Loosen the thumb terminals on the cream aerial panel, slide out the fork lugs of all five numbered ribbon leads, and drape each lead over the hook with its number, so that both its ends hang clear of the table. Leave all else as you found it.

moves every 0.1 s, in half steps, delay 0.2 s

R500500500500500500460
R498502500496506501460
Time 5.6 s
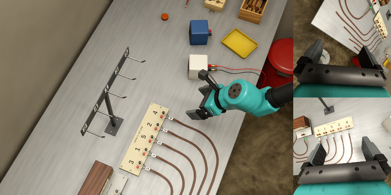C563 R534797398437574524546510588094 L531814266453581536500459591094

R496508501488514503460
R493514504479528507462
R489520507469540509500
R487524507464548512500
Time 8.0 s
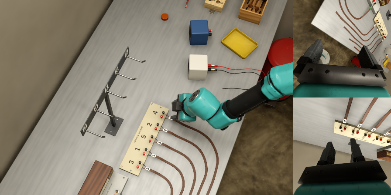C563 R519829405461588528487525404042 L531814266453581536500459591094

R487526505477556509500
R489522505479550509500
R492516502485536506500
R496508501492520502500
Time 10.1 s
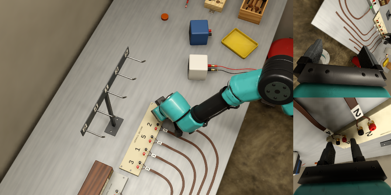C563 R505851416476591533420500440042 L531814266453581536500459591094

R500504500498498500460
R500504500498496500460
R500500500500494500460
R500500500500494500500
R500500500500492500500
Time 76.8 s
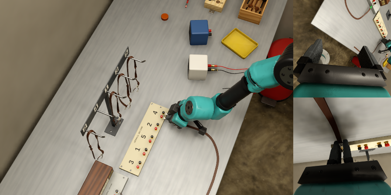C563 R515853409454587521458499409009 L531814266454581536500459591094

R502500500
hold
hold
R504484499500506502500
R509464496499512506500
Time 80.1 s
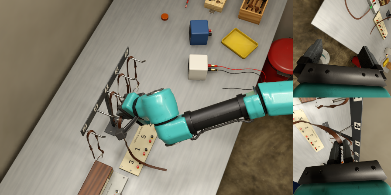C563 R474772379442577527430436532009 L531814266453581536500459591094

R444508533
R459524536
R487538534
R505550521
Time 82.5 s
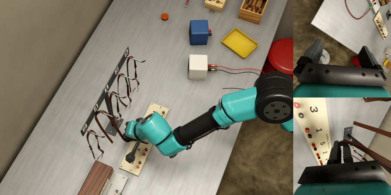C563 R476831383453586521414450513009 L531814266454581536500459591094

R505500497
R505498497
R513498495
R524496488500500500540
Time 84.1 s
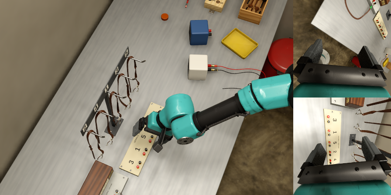C563 R493816376446583486416447514094 L531814266454581536500459591094

R505478497484492504500
hold
R500498500498498498500
hold
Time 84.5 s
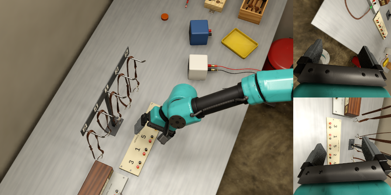C563 R494811375444579473417446515094 L531814266454581536500459591094

hold
hold
hold
hold
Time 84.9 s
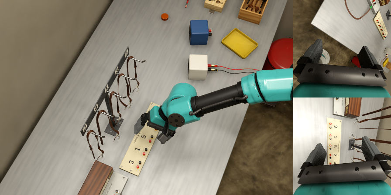C563 R494811375445579472416447514094 L531814266453581536500459591094

hold
hold
hold
hold
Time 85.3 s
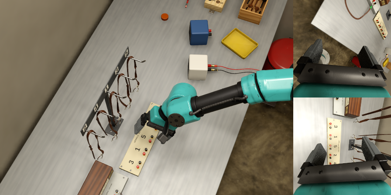C563 R494811375445579472416447514094 L531814266454581536500459591094

hold
hold
hold
hold
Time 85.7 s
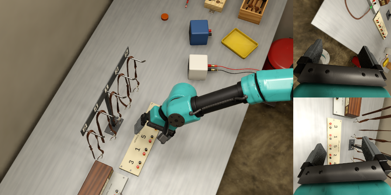C563 R494811375445579472416447514094 L531814266454581536500459591094

hold
hold
hold
hold
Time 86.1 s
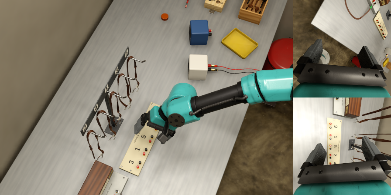C563 R494811375445579472416447514094 L531814266454581536500459591094

hold
hold
hold
hold
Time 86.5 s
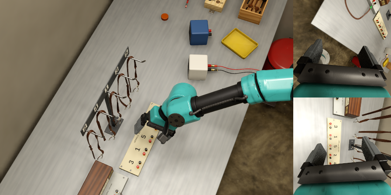C563 R494811375445579472416447514094 L531814266454581536500459591094

hold
hold
hold
hold
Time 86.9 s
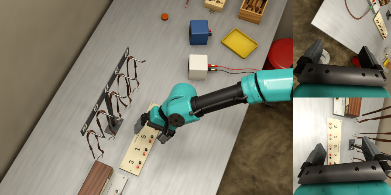C563 R494811375445579472416447514094 L531814266454581536500459591094

hold
hold
hold
hold
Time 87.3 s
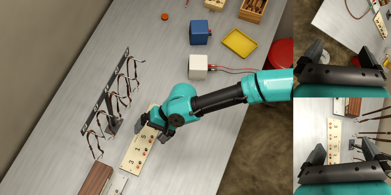C563 R494811375445579472416447514094 L531814266454581536500459591094

R509498514500498500500
R524494532500494500500
R539490553500492500500
R550488569500488500500
R557486579500486500500
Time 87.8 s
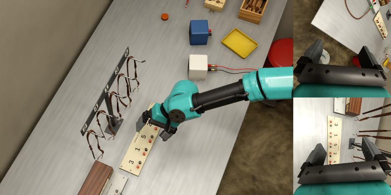C563 R496810378446579471416447513094 L531814266454581536500459591094

R560484585500486500500
R560486585500486500500
R560486585500486500500
R557486581500486498500
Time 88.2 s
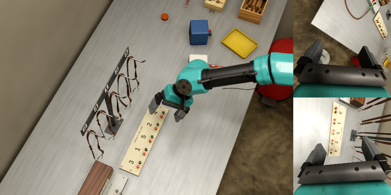C563 R508807395448579467416447504094 L531814266454581536500459591094

R554486574500486498500
R542490560500490500500
R528494541500494500500
R512498518
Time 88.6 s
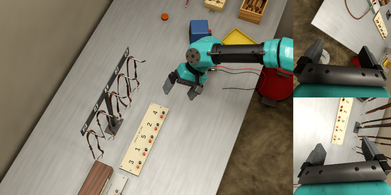C563 R521804413452579461415447496094 L531814266453581536500459591094

R503500505
R500500500
hold
hold
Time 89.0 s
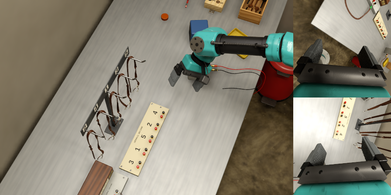C563 R525804418453579460416447493094 L531814266453581536500459591094

hold
hold
hold
hold
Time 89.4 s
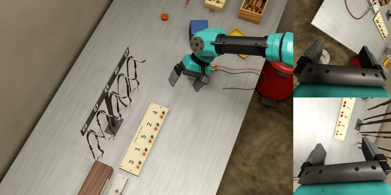C563 R525804418453579460416447493094 L531814266454581536500459591094

hold
hold
hold
hold
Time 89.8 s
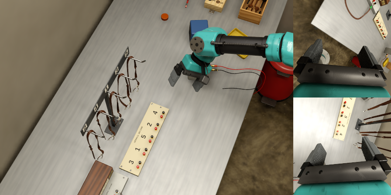C563 R525804418453579460416447493094 L531814266454581536500459591094

done
